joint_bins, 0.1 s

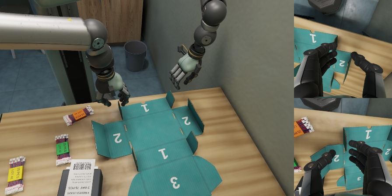R joints 87 25 -104 108 -66 -9 99, 464 -39 916, 6 16 -99, 30 94 17, 32, tips 0 -28 145, 23 23 146, 0 22 146, -23 23 146. L joints 85 45 -100 89 -73 5 27, 543 248 916, -6 -15 -99, 29 94 -16, 33, tips 0 29 144, 23 -22 146, 0 -22 146, -23 -23 146. Torso joints 805. Base. Camera 868 -277 1515, -44 45 -77, 63 77 9

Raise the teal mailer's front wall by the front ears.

128 127 128 128 126 128 132 53 128 132 127 128 126 128 128 125 128 128 126 128 128 126 128 127 128 129 126 59 128 126 126 128 130 127 128 130 127 128 129 128 128 128 128 128
